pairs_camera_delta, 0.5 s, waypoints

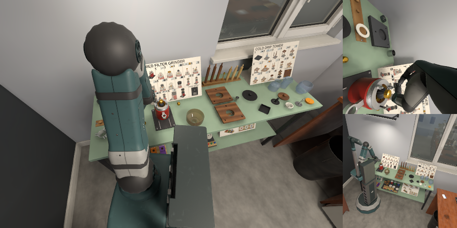R -102 -91 864, 43 24 87, -59 -65 47, 2, tips 18 34 106, 18 57 108, 6 44 64. Base. Head -86 54. Camera 861, 0 -58 -81

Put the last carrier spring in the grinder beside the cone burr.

position x=+92 y=-2 z=+46 rotation rx=+0.2 ry=+6.0 rz=+8.0 grip=-2 thumb thumb_x=+1 thumb_y=+2 thumb_z=-2 index index_x=+1 index_y=-4 index_z=-2 middle middle_x=+0 middle_y=+0 middle_z=+0 | base forward=+0 left=+0 turn_left=+0.0
